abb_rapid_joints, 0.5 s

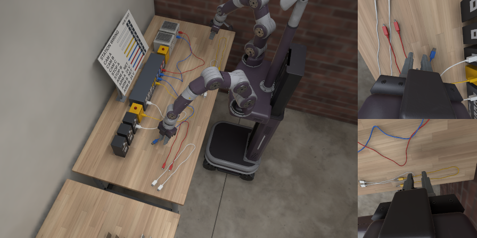R joints 27 -6 23 121 11 31 -36, 352 -313 185, 22 0 -98, 0 -100 0, 24. L joints 34 25 25 93 -27 21 53, 432 481 96, 16 31 -94, 89 -45 1, 24. Torso joints 709. Base. Camera 133 1184 1551, 15 -50 -85, -96 -29 0
T_ROB_R: MoveAbsJ [27.1,-6.0,23.4,120.6,11.0,30.9,-36.1], vmax, fine, tool0;
T_ROB_R: g_MoveTo 23.7;
T_ROB_L: MoveAbsJ [33.8,25.0,25.0,93.0,-27.0,21.1,53.4], vmax, fine, tool0;
T_ROB_L: g_MoveTo 23.7;
Set_torso [708.7];
Set_base [0.0,0.0,0.0];

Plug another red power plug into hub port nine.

T_ROB_R: MoveAbsJ [27.1,-6.0,23.4,120.6,10.9,30.8,-35.9], vmax, fine, tool0;
T_ROB_L: MoveAbsJ [43.8,35.3,23.4,81.8,-27.5,24.8,57.9], vmax, fine, tool0;
